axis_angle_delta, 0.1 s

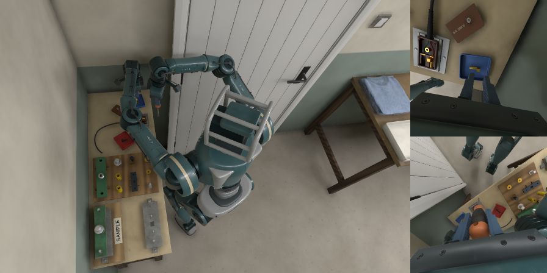R 382 99 303, -1 1 -100, -68 74 1, 33. L 615 97 74, -1 0 -100, 93 -35 -1, 21. Base. Camera -208 466 1307, 29 -38 -88, -59 -79 15

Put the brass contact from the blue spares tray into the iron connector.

right position: 0.0 0.1 0.0; gripper: 0.0
left position: 0.0 0.2 0.0; rotation: 0.00 -0.84 0.54 0.5
base: 0.0 0.0 0.0
